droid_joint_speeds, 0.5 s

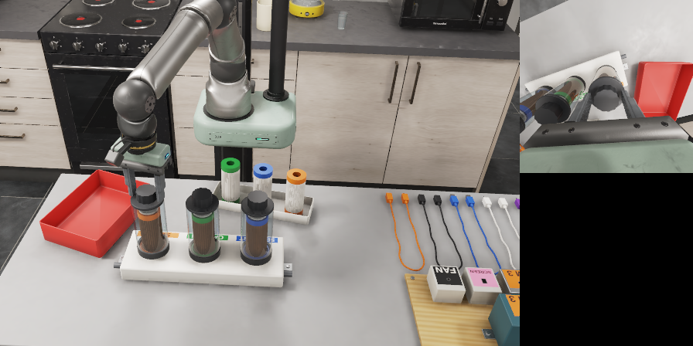R joints -4 41 -25 69 17 73 172, 651 -113 210, 0 0 -100, -22 -97 0, 55. Torso joints 580. Base. Camera 1514 161 911, -81 -3 -59, -5 100 2

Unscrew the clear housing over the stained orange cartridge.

[0.02, 0.00, 0.03, 0.00, -0.02, 0.00, -0.12, 0.71, 0.000, 0.000, 0.000, 0.000]
